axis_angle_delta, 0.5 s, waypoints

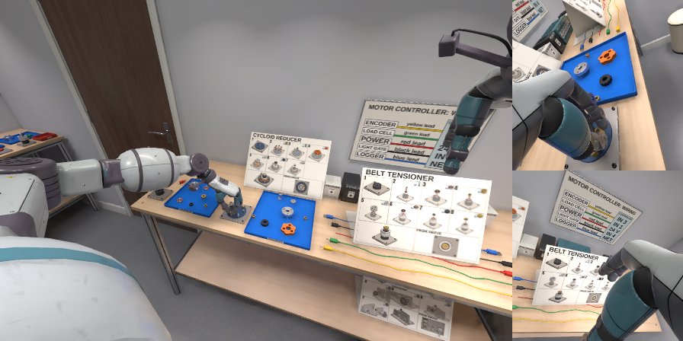R 694 0 483, 0 0 -100, 100 0 0, 119, tips 21 -13 152, 30 130 154, 6 130 155. L 577 583 52, 2 -2 -100, -70 72 -3, 2, tips 21 -47 153, 34 -70 155, 9 -68 154. Camera 154 59 665, 64 56 -53, 66 -75 0

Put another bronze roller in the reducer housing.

right position: 0.0 0.0 0.0
left position: 0.0 0.1 -0.7; rotation: -0.65 0.76 0.00 0.2; gripper: 0.0; thumb: 0.1 -0.8 -0.2; index: -0.1 0.6 -0.2; middle: 0.0 0.1 0.0
